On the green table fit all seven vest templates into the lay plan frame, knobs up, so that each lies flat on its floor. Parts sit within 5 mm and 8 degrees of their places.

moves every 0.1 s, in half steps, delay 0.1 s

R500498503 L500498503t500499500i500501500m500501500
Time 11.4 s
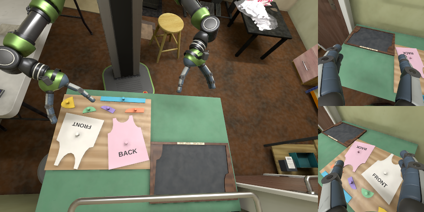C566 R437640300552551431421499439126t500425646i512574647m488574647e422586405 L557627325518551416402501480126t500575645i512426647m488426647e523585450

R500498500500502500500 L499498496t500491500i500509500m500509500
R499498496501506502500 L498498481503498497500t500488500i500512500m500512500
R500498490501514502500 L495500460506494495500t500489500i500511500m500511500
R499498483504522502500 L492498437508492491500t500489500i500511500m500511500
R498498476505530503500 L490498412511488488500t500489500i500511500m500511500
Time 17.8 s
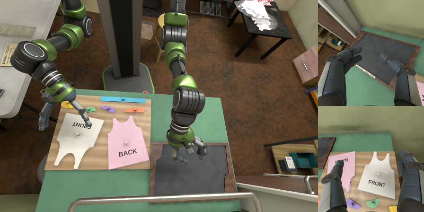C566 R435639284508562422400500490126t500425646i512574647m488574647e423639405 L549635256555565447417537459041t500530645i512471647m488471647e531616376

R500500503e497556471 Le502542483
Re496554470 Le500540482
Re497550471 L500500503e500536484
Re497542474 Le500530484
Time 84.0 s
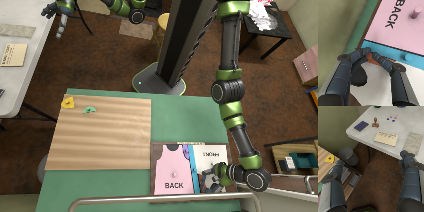C566 R394639402435562456444500583126t500425646i512574647m488574647e486655466 L578681227456576453466535587003t500510645i512492646m488488647e590623322

L496506498
L495504497498500501500
L496504498496500508500
L498504501493498514500
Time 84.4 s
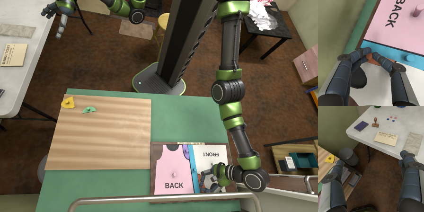C566 R394639402435562456444500583126t500425646i512574647m488574647e486655466 L577683227456576452466535587003t500511645i512492646m488488647e590623322

L504504505491498518500
L505506503491498518500t500491496
L507504505493500514500t500492497m500507498
L504502505495500509500t500493497i500502499m500506498
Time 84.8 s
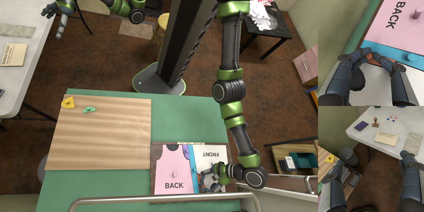C566 R394639402435562456444500583126t500425646i512574647m488574647e486655466 L578684227450569449462536586003t500510645i512492646m488488647e592624323

Lt500492497i500503499m500507498
Lt500494497i500502499
hold
Lt500493497i500504499m500509497
Lt500492496i500505498
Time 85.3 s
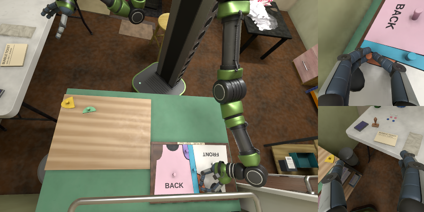C566 R394639402435562456444500583126t500425646i512574647m488574647e486655466 L578684227448568448462536585003t500510645i512492646m488488647e592624323

Lt500491496
hold
Lm500510496
Lt500494498i500503499m500507498
L501498502t500498499i500501499m500503499
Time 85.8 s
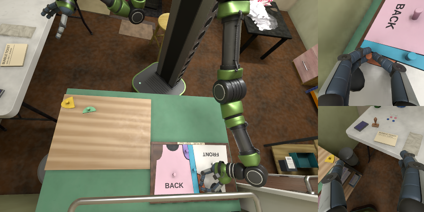C566 R394639402435562456444500583126t500425646i512574647m488574647e486655466 L578684227448568448462536585004t500511645i512492646m488487647e592624323

L501496502t500501500i500499500m500499500
L500494503t500502500i500498500m500498500
L500492503t500503500i500496500m500496500
L500490503t500504500i500495500m500495500
L500484503t500514500i500484500m500488499
L500472503t500514500i500484500m500488499
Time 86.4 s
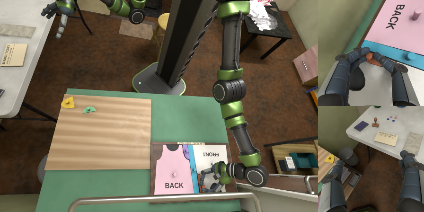C566 R394639402435562456444500583126t500425646i512574647m488574647e486655466 L578683227448568448462536585015t500516645i512486646m488482647e592624323

L497456503497500500500m500491499
L487434503489500496500i500494500m500496500
L471422506481502495500
L446426510468502493500t500501500
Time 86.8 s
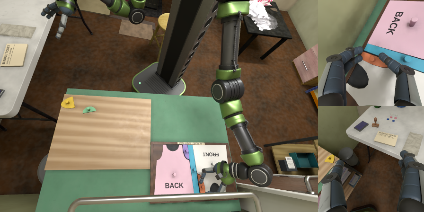C566 R394639402435562456444500583126t500425646i512574647m488574647e486655466 L577675227449566445462540584036t500527645i512474646m488473646e591628326

L425440515458502493500
L400456520454504494500
L384468523456504497500
L369478527466506500500
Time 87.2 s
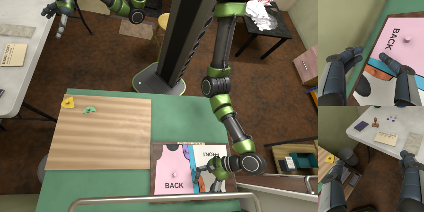C566 R394639402435562456444500583126t500425646i512574647m488574647e486655466 L563667229450555433465559573037t500527645i512474646m488473646e583638338

L362486531477508503500
L356492536488510507500
L356496539495512507500
L355498544499512506500
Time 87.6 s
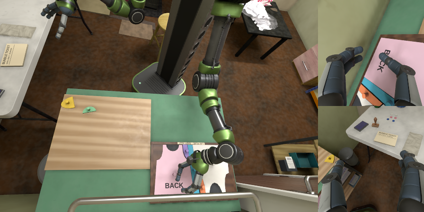C566 R394639402435562456444500583126t500425646i512574647m488574647e486655466 L541665233446547430467565569037t500527645i512474646m488473646e575643345

L358498547502514506500
L360500553502516506500
L361498558504516505500
L363500563505518503500
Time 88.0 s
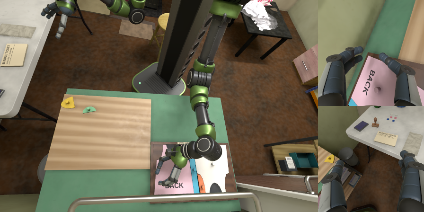C566 R394639402435562456444500583126t500425646i512574647m488574647e486655466 L519665241440546435471563572037t500527645i512474646m488473646e568645349

L366498567507520502500
L368498572507522502500
L372500577508522501500
L374500583510524500500
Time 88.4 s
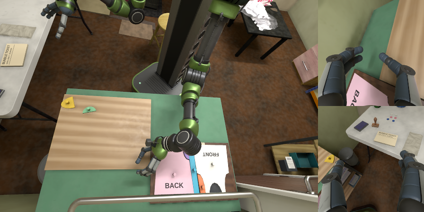C566 R394639402435562456444500583126t500425646i512574647m488574647e486655466 L495665253432548445479560578037t500527645i512474646m488473646e562646351

L378500585510524500500
L380500591510526497500
L384500593510528497500
L387500598512530495500
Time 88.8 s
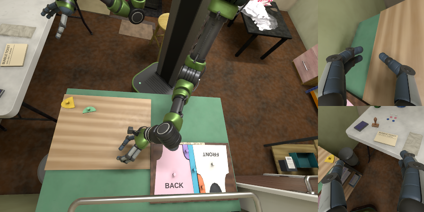C566 R394639402435562456444500583126t500425646i512574647m488574647e486655466 L479666266427552455490556582037t500527645i512474646m488473646e556646353

L391500600512530495500
L393502606512532493500
L398502610512532493500
L402500614511534491500
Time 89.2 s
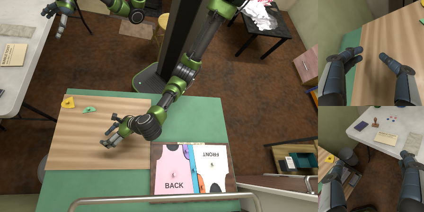C566 R394639402435562456444500583126t500425646i512574647m488574647e486655466 L460666284423558473508550586037t500527645i512474646m488473646e550644354

L405500614511534491500
L409502616512534490500
L415506617514534489500
L425512611512534490500
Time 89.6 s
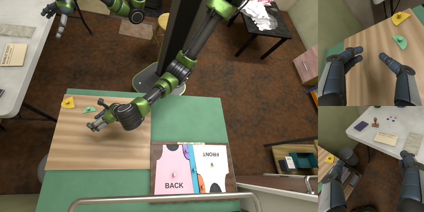C566 R394639402435562456444500583126t500425646i512574647m488574647e486655466 L445667302423563491526543586037t500527645i512474646m488473646e542642355

L435518600511530491500
L449526583508526494500
L461532566506520495500
L477536545503514497500
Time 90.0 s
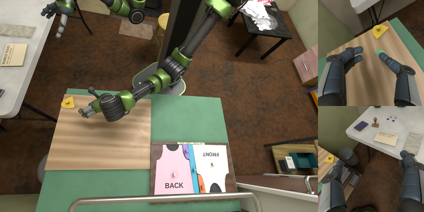C566 R394639402435562456444500583126t500425646i512574647m488574647e486655466 L438671315425566504538539584037t500527645i512474646m488473646e536640356

L488534526
L496524511
hold
hold
